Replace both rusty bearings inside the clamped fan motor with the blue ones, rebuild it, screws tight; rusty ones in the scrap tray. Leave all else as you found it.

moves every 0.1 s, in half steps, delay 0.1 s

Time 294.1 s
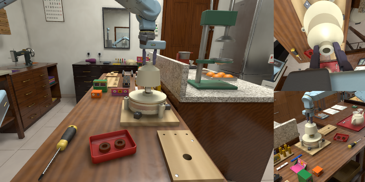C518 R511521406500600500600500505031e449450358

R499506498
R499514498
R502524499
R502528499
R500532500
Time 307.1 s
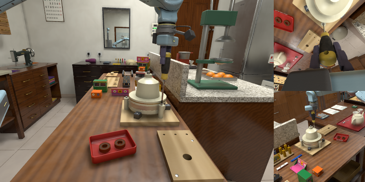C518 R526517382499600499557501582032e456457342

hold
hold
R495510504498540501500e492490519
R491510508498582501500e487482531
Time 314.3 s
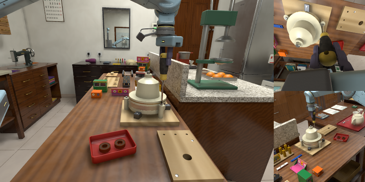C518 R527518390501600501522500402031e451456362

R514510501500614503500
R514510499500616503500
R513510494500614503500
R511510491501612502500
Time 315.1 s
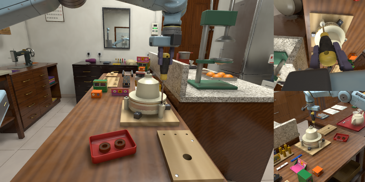C518 R532518386501600500401501486031e452462368

R499510486500610500500
R496508488500610500500
R494508489498608501500
R495500494500574500500
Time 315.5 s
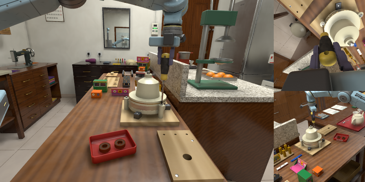C518 R532518384501600500416501554031e451461370

R497488497
R504486505500472500500
R506490511500422500500
R506498513501398502500
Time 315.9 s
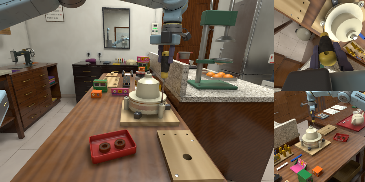C518 R532516384501600500412501548031e451461370

R503500513501394502500
R501500514500392500500
R497500515500392500500
R494500515500390500500
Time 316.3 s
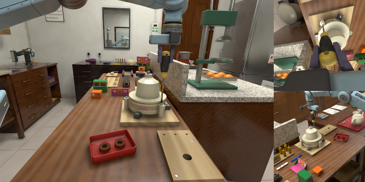C518 R532516387500600500404500471031e452462368

R492498512500392500500
R490498510501390502500
R486500509501390502500
R485502507500390500500
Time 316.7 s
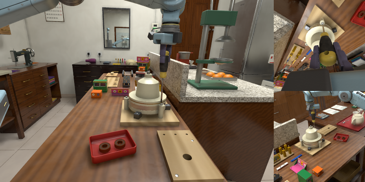C518 R530516389500600501447500415031e452461366

R484500503500386500500
R484498500500386500500
R486500496500388500500
R485498494502388499500
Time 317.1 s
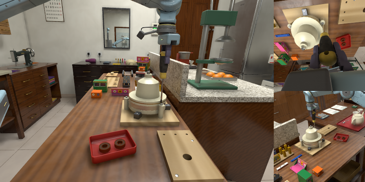C518 R527516390499600500528500404031e451456363

R487500490501390502500
R490500488501390502500e502488467
R493500488500390500500
R495498484502390499500
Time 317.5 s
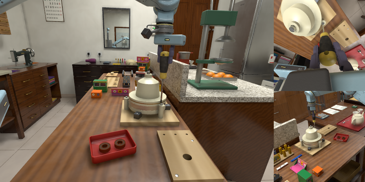C518 R524516388499600500590501456031e450453358

R499498486503394500500
R503500485501396502500
R504500486500398500500
R506500488502398499500
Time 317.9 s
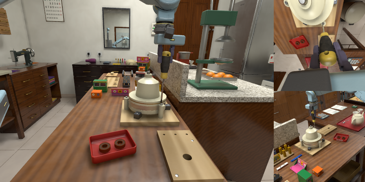C518 R524516384499600499591501542031e452452351

R508500488502400499500
R508500491500426500500e512512480
R503500497500466500500
hold
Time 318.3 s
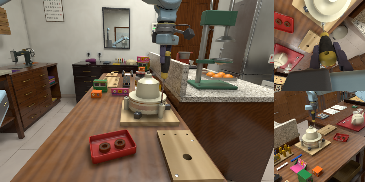C518 R526516382500600499557500582031e453453347

hold
R501500502
R501508502
R500516503500506500500
R497514505500540500500e495498517
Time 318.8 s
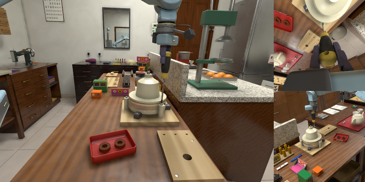C518 R526517383500600499557500582031e454454347

R492510506500576500500e488488523
R490508510500594500500
R492508512500600500500
R496508514498604501500
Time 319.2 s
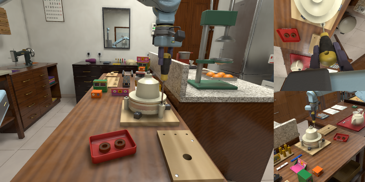C518 R525518384501600500588499548031e452451351

R500508516498606501500
R503508516498610501500
R504508515498610501500
R507508512498608501500
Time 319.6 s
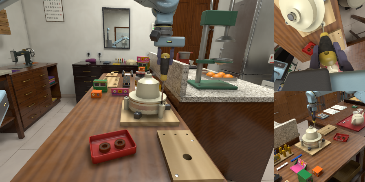C518 R525518387501600500592499462031e450452358

R510508510498612501500
R512508508498616501500
R515508506498616501500
R515508503498614501500
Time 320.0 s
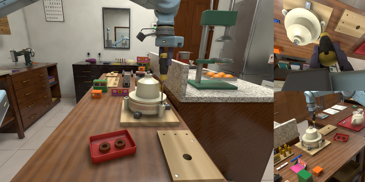C518 R527518390501600500535499406031e451456364

R514508499500616503500
R515508496498614501500
R512508493498614501500
R511508491500616503500
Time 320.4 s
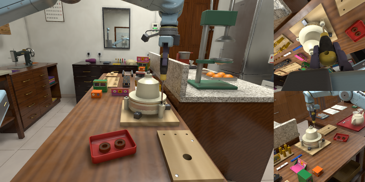C518 R530518389500600500462500407031e452460367

R508508488500614503500
R506508488500610503500
R501508486500610503500
R499508486501610502500
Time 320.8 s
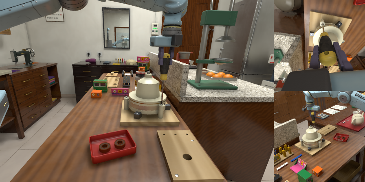C518 R532518387500600500406500466031e453463368

R497508487500610503500
R496508488500610503500
R493506488500608503500
R492498494500574500500
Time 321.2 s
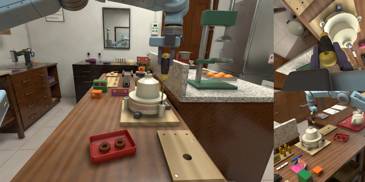C518 R532518384500600500411500545031e451463370

R496486498
R501484504501470502500
R506490508501422502500
R507500512500396500500
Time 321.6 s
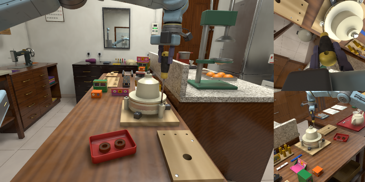C518 R531516383500600501418499557031e451462370

R503500516500392500500
R500498516501394502500
R499500514501390502500
R497502513500392500500
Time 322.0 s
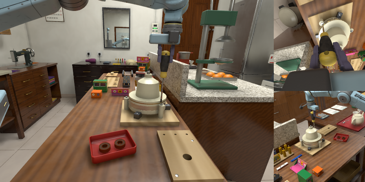C518 R532516387499600500402499481031e453464368

R490498513502390499500
R489500512500390500500
R486500509500386500500
R487500506500386500500
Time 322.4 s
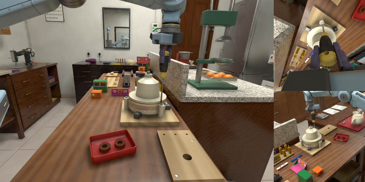C518 R530516389499600499448499414031e452460367

R483498501501388502500
R484498500501388502500
R485500497500388500500
R485500491502388499500
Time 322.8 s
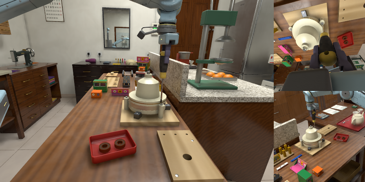C518 R527516390499600499520500402031e451457364

R487498490502388499500
R490498488500390500500
R493500488500392500500
R496500485501392502500
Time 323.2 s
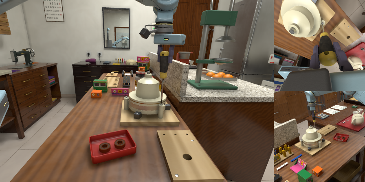C518 R525516388500600499586499449031e449452359

R500498484501392502500
R503500487502394499500
R504500486502398499500
R507498487500398500500
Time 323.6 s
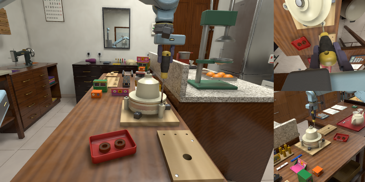C518 R524516385500600499597500526031e450451353

R510500490501402502500e514514473
R506502495501430502500e511514473
R502500496500470500500
R500498500
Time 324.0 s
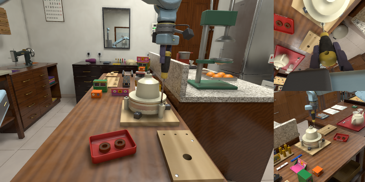C518 R526516382500600500560500580031e453453348

hold
hold
R502508499
R503518500
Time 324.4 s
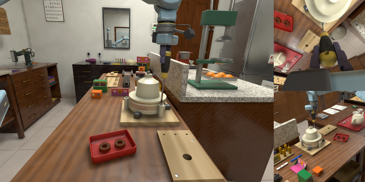C518 R526516382501600500557500582031e453453348

R500518503502528499500
R492510506502566499500
R490510510499590498500
R493510513498600501500
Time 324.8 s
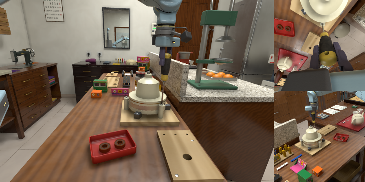C518 R525518383501600500580499561031e452452349

R494510515498604501500
R498510517500606500500
R501510517498610501500
R505510516498610501500
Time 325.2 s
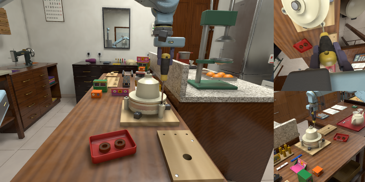C518 R524518386501600500599499488031e450452356

R507510515498614501500
R510510512498616501500
R513510510498614501500
R516508507498616501500
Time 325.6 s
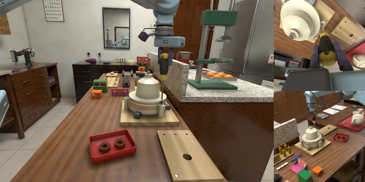C518 R526518389500600499557499418031e451455362

R515508503498614501500
R516508500497616500500
R515508496497616500500
R515508493498614501500
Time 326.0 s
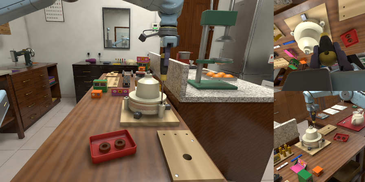C518 R529518390499600499486499401031e452460365

R512508490498616501500
R511508488498616501500
R507508487498612501500
R504508486498610501500
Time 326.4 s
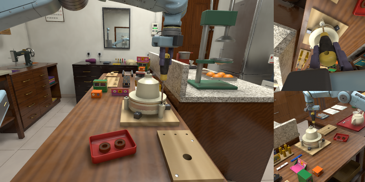C518 R532518388499600500417499445031e454464367

R501508486498608501500
R499508486498610501500
R494508487498612501500
R493508488498608501500
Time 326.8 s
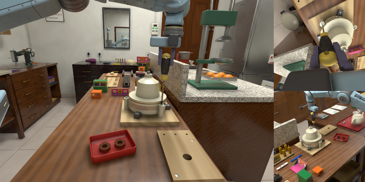C518 R532519385499600501403499523031e453464368

R494500492500580500500e492486506
R496490498500538500500
R501484504500482500500
R505488509501430502500
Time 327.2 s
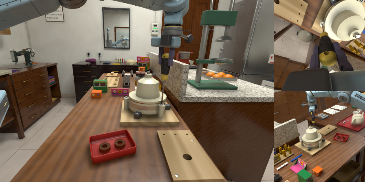C518 R531518383500600501430499571031e451461370

R507498512501400502500
R506502513500392500500
R500500516502392499500
R497500515501392502500
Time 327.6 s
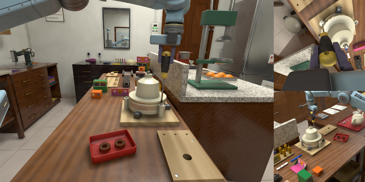C518 R532517385499600501401499515031e453463367

R496500514500390500500
R493500513500390500500
R487498513500388500500
R488500510500388500500
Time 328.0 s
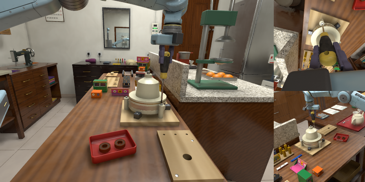C518 R531517389499600499429499430031e453463366

R485500507500388500500
R484498503500388500500
R483498498501388502500
R486498496501386502500
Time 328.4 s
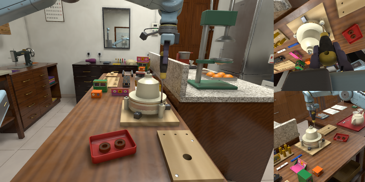C518 R528517390499600499505499400031e451457364

R487500493500388500500
R487500490502390499500
R488500489503392500500
R493498488500390500500
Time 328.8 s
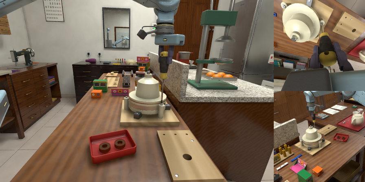C518 R525517389500600499571499429031e450453360

R496500485500390500500
R499500486500394500500
R503498485503396500500
R503500487503398500500
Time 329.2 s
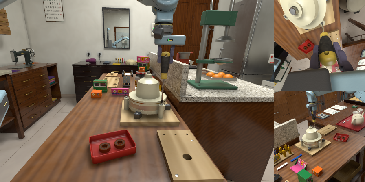C518 R524517385501600499600499503031e450451354

R506500488500400500500
R508500488500398500500
R508500491500422500500
R505500493500462500500
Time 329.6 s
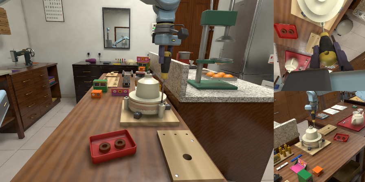C518 R526517383501600500565499576031e452452348

hold
hold
hold
R498510501
R498518504500506500500
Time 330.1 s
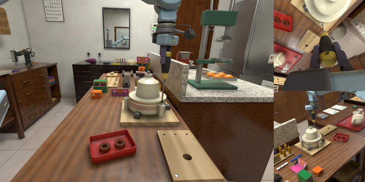C518 R526517382501600500558499582031e453452348

R495516507500540500500
R491508508502578499500
R490508513500598500500
R494508515498602501500
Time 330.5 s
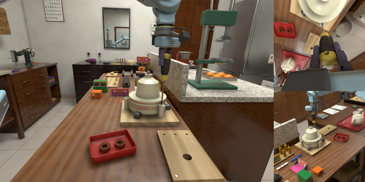C518 R525518383502600500579498561031e452451349

R495508517498606501500e496502524
R498508517500608500500
R503508516500610500500
R507508518498612501500
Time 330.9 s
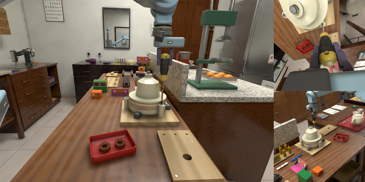C518 R524518386502600499599498489031e450451355

R510508515498614501500
R512508511498616501500
R513508507500614500500
R515508506498614501500
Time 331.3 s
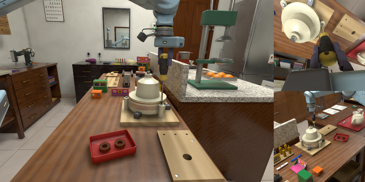C518 R526519389501600498559498419031e450455362

R515508503498614501500
R516508497498614501500
R513508494500616500500
R514508491500616503500
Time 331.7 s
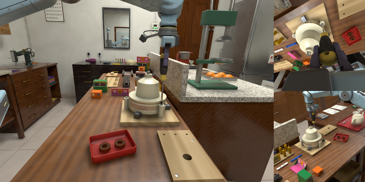C518 R530519390499600499468499405031e452461366

R512508490500614503500
R508508488498612501500
R504508486498610501500
R501508486500610503500
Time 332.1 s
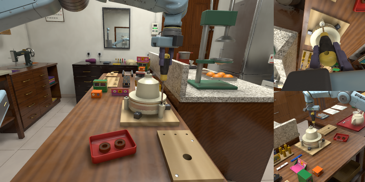C518 R532519388499600500412499452031e453464367

R499508486500612503500
R496508488500608503500
R494508489500608503500
R491506489501604502500
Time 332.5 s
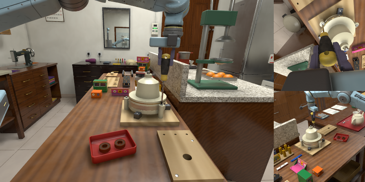C518 R532519384500600501405499530031e452463369

R493496495501566502500
R498486501501516502500
R502484509501460502500
R505490509500416500500
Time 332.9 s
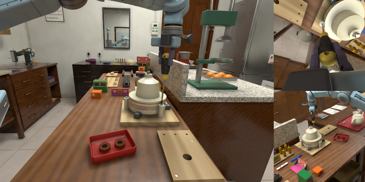C518 R531518383500600501428499570031e451461371

R507500512500396500500
R504502515501392502500
R500500516501390502500
R497500515500392500500
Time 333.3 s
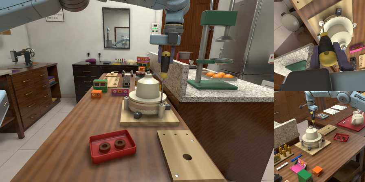C518 R532517386498600501400498507031e453464368

R493500516502392499500
R490498513502388499500
R488498510500390500500
R485500507500388500500
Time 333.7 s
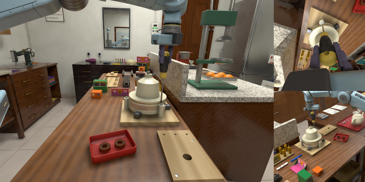C518 R531517389499600500435499424031e453462367

R484500505500386500500
R483498501500388500500
R484500500500388500500
R485500494500388500500
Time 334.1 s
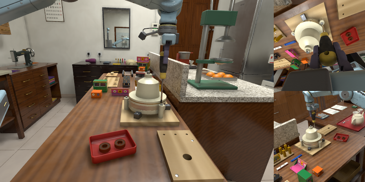C518 R527517390499600498513498401031e451456364

R485500491500386500500
R488500489501386502500
R491498486501388502500
R494500487502390499500
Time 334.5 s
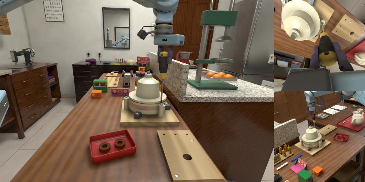C518 R525517388500600498577499437031e450453360

R496500485502392499500e502488462
R500498484500394500500
R503498485501396502500
R506500488501398502500
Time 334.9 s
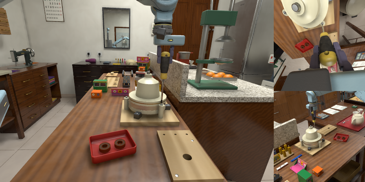C518 R524517385502600499599498513031e450450353

R508500488502400499500
R510500490502408499500
R505500493500442500500
R502500499500478500500
